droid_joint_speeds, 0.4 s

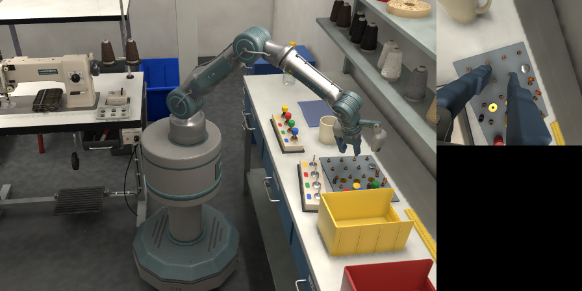R joints 25 39 78 29 58 74, 685 -186 91, 29 32 -90, 90 -42 14, 35. Torso joints 14. Camera 357 -1580 1025, -10 82 -56, 99 12 0

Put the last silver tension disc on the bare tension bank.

[-0.05, 0.54, -0.74, 0.28, 0.26, -0.03, 0.61, 0.000]
